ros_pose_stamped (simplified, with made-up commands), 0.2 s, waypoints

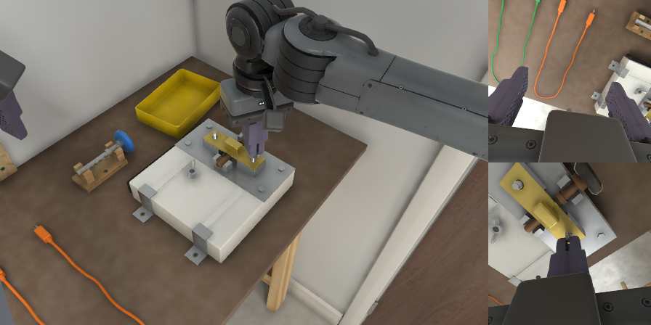R 437 -232 957, 0 0 -100, -50 -87 0, 3. L 548 89 1122, 10 2 -99, 21 -98 0, 94. Camera 188 128 1412, 39 -53 -75, -79 -62 2
right_pose: {position: {x: 0.4374, y: -0.2322, z: 0.9571}, orientation: {x: 0.966, y: -0.260, z: 0.001, w: 0.001}}
right_gripper: {position: 0.0027}
left_pose: {position: {x: 0.5482, y: 0.0895, z: 1.1222}, orientation: {x: -0.993, y: -0.103, z: -0.050, w: 0.004}}
left_gripper: {position: 0.0940}

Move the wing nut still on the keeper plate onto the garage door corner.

right_pose: {position: {x: 0.4388, y: -0.2252, z: 0.9606}, orientation: {x: 0.966, y: -0.260, z: 0.002, w: 0.000}}
right_gripper: {position: 0.0000}
left_pose: {position: {x: 0.5481, y: 0.0897, z: 1.1222}, orientation: {x: -0.993, y: -0.103, z: -0.050, w: 0.004}}
